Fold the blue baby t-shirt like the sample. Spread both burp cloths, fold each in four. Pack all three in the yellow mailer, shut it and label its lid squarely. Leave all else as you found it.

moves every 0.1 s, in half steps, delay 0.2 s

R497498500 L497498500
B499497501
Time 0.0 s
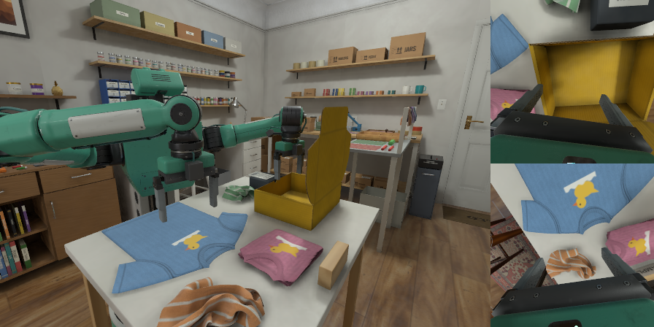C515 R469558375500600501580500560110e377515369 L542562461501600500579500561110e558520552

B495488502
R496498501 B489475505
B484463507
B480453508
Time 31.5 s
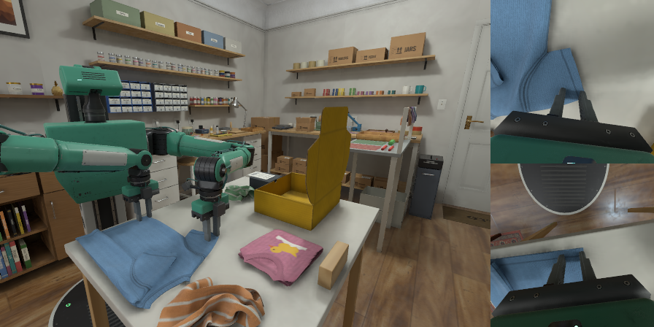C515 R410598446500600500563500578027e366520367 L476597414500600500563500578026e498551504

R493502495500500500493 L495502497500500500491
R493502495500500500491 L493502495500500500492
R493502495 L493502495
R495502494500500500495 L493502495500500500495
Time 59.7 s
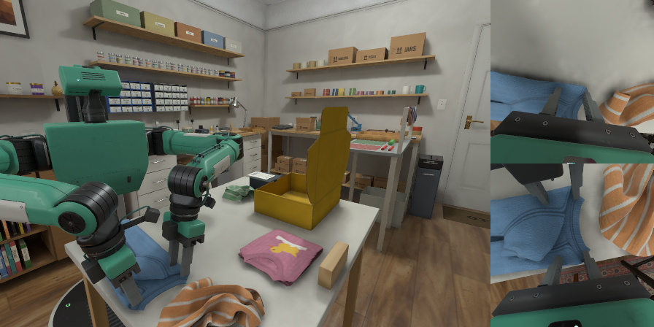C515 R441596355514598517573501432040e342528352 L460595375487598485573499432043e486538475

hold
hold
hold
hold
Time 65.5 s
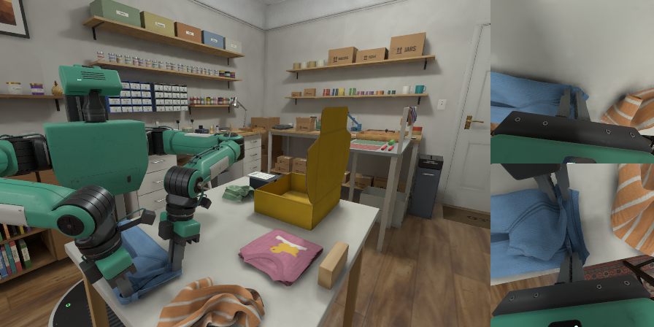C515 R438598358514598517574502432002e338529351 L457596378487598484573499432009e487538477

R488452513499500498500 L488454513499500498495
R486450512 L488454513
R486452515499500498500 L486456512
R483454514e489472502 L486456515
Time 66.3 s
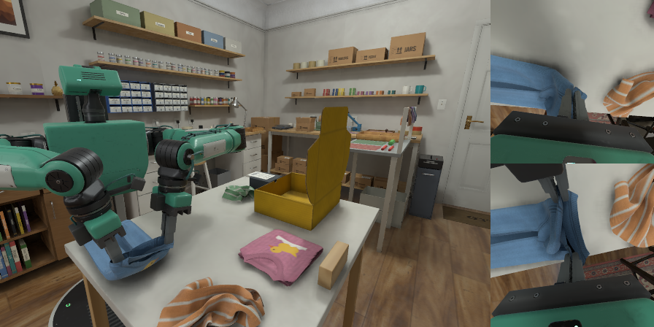C515 R433581362515598516574499432002e331518351 L452580382489598483573497432005e489529480

R471472528497500497500 L470474529497500497500e503478513
R466472534496500495500 L465472533497500497500
R463472537 L463472537497500497500
R459474538497500497500 L462474538497500497500
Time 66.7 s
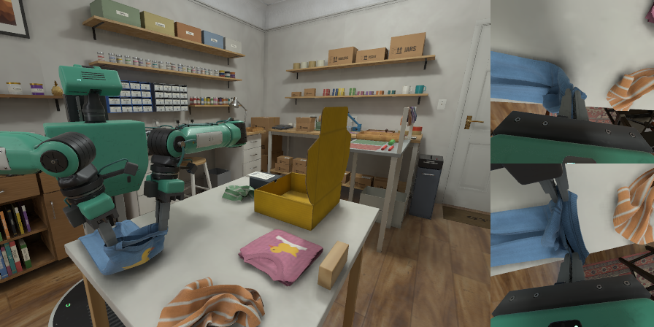C515 R428574367517598514574496432002e326515351 L447573387492598481573493432005e489525483

R459476538497500497500 L462478538497500497500
R461478537497500497500 L461478537497500497500
R465482536499500496500 L464478534496500495500
R469484532498500494500 L467482532e498480507
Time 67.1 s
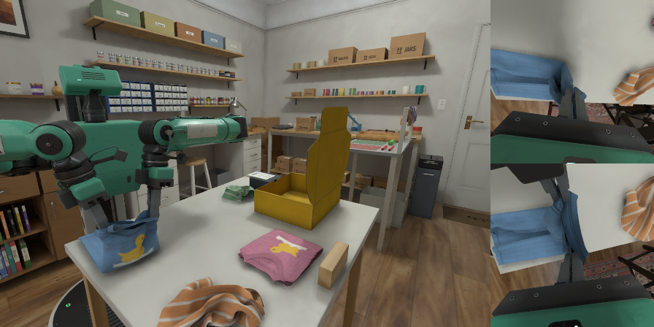C515 R420569375520597511573493432002e318512350 L439568395494598479573490432005e490521486

R474486525 L474486525497500497500
R480488520497500497500 L480488520497500497500
R489492512 L489494512
hold
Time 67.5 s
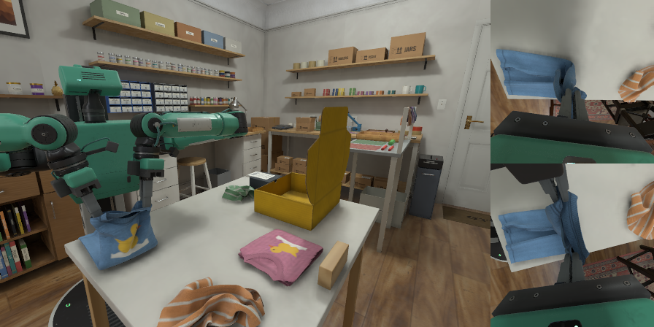C515 R414566381523597510573489432002e311510350 L433565401496597477573487433005e490517488

L500498503
hold
hold
hold
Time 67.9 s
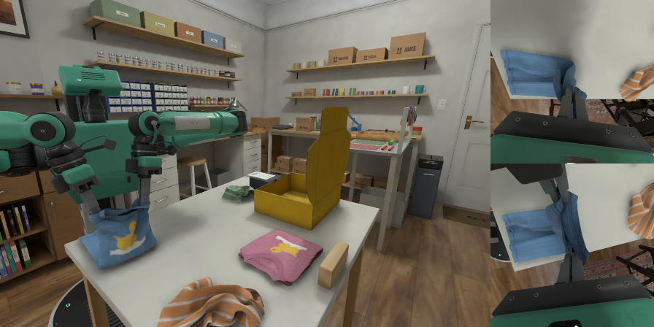C515 R412565382524597509573488433002e310510350 L431564403498597476573485433005e490516488

hold
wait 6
R489504512497500497500e494494502 L491504511497500497500
R479510521 L479510521496500495500
R470512529496500495500 L471512531496500495500
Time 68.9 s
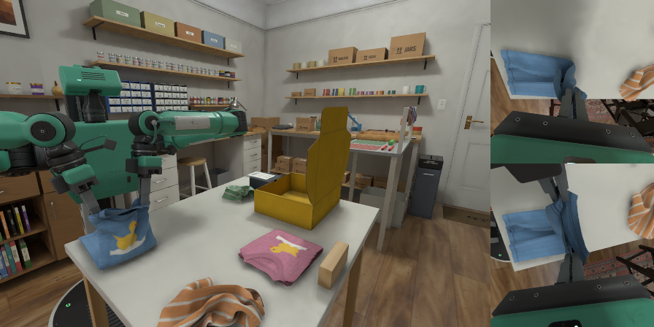C515 R412565382524597509573488433002e310510350 L431564403498597476573485433005e490516488

R465514533496500495500 L466514534497500497500
R463518537496500495500 L463518537499500496500
R463520537497500497500 L462520538498500494500
R461522537497500497500 L462520538496500495500
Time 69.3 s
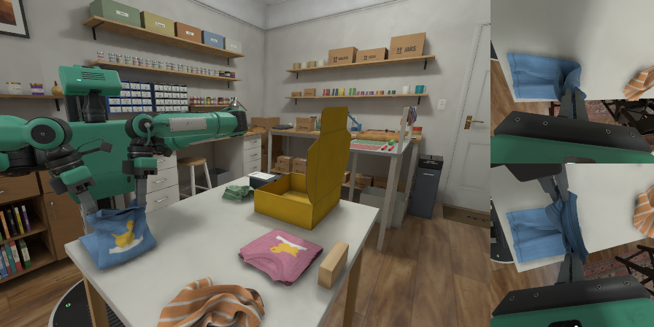C515 R406567388527596506572484433002e305509351 L426566408500596473572481433005e490516489

R462522536497500497500 L463520537496500495500e496496493
R468520533496498495500 L468522533e495496491
R472522529 L472522529497500497500
R476524524497500497500 L475524527497500497500
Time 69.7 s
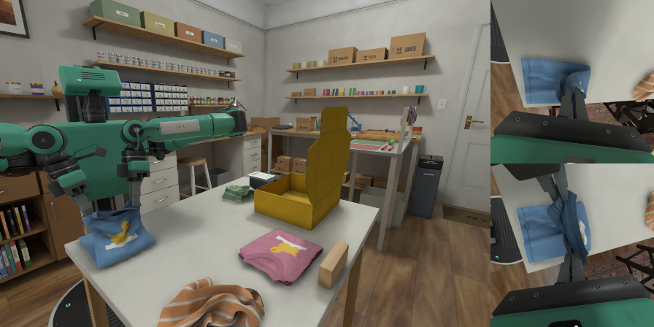C515 R398572395530595504572480433002e300511350 L418571415504596471571477434005e489515488

R479528521e493506498 L477526522
R479530521499500498500 L479530521499500498500
R480532520499500498500 L480532520
R482534519499500498500 L481534521499500498500
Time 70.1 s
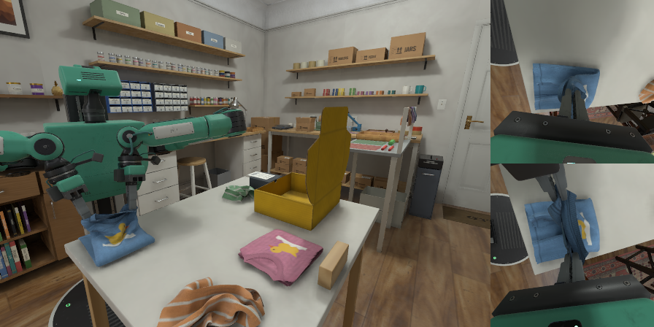C515 R393578400532595502571478434002e298512350 L413577421506595470571475434005e488516485

R482534516499500498500 L482534519497500497500
R483532514497500497500 L483530517
R486528515 L486528515499500498500
R489522512499500498500 L491522514499500498500
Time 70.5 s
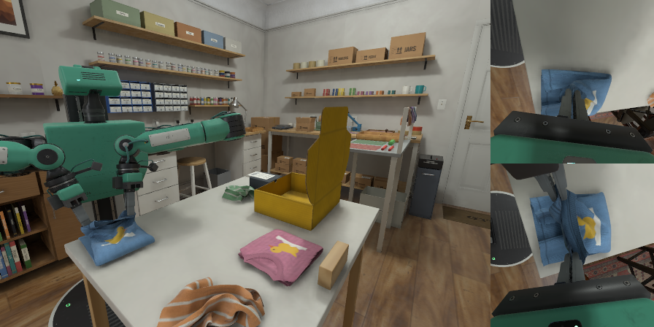C515 R390584403533594502571476434002e298515349 L409583424507595469571473435005e487519481

R492516509499500498500 L494516511
R495508507 L495508507499500498500
R498502504
hold
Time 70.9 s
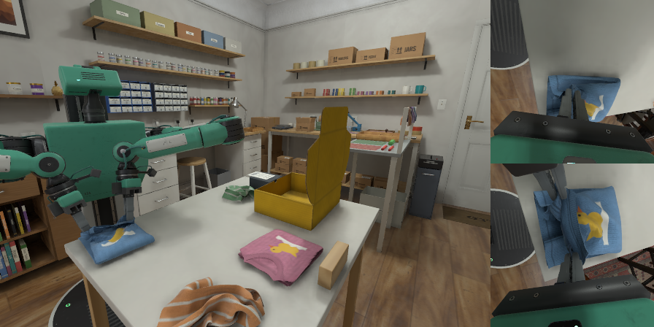C515 R387590406535594501571474434002e298519348 L406589427508594467570472435005e486522479

hold
R498498501 L502500506
R498500501 L502500509
R498500501 L502500511
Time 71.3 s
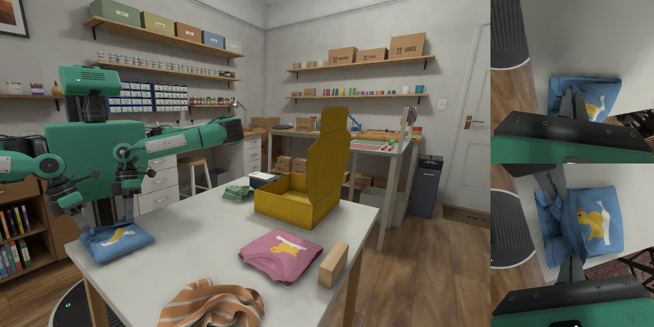C515 R387591406535594501571474434002e298519348 L406590427508594467570471435005e486522478

R500500500498500501512 L502500509500500500510
L502500506
hold
hold
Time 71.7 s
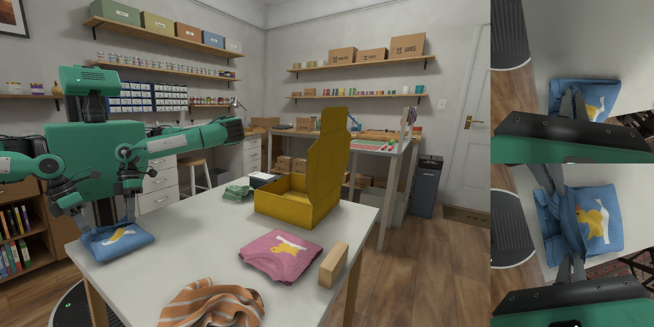C515 R386591406534594500571474434014e298519348 L407590428508594467570471435007e487522480

R498498501499500498516 L500498503500500500515
hold
R500496503500500500500
R500490503504500505500e501488502 L498490501503500503500
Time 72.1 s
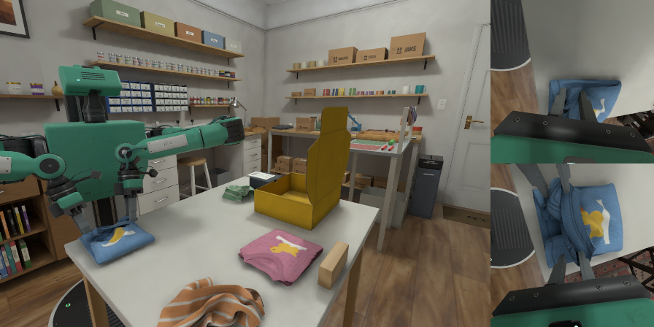C515 R386591406535594500571474434030e298519348 L407590429508594467570471435030e487522480

R500480503507500508500e501480504 L500478500507500508500
R501464502508500509500 L501464502508500509500
R501452502508500509500 L501454502508500509500
R501446502508500509500 L500448500508500509500e506476522
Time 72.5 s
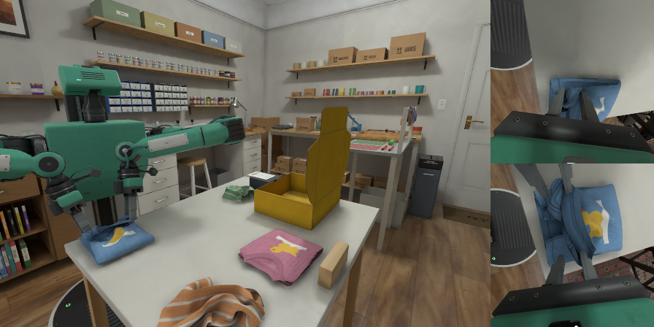C515 R386589406532595502572477434030e298517349 L407588428506595469571475434030e488522481

R501448502506500510500 L500448500508500509500e506476522
R500454503506500510500 L501454502506500510500
R500464503508500509500 L501464502506500510500
R501480502 L500480503
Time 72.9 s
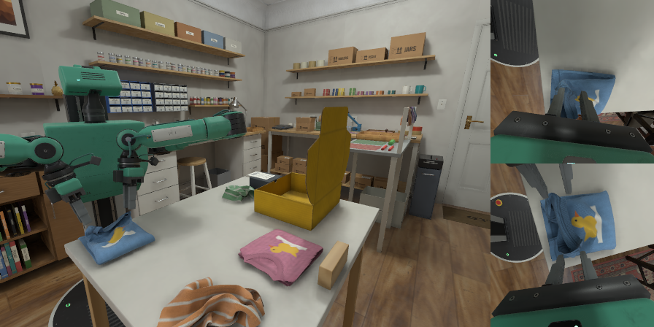C515 R387579406525596508573486433030e297512350 L407578428499597475572483433030e489517485

L500492500
hold
hold
hold
